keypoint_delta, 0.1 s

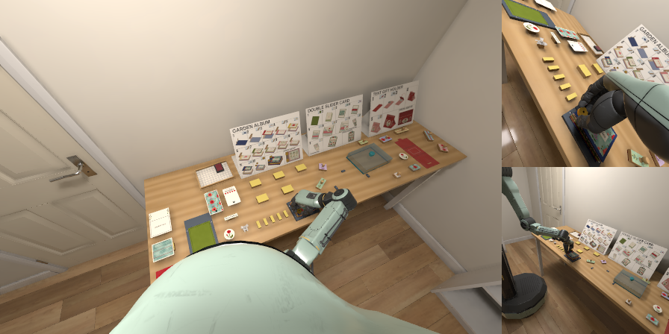R 242 870 409, -1 100 1, -78 -2 63, 15, tips 20 39 149, 31 74 150, 8 73 150, -13 48 78. Base. Head -10 52. Camera 928, 0 79 62, 100 0 0

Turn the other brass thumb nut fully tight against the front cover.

R500500500486500508513500493t502522493i498491497m500489496r500500497 B500500500 E500500
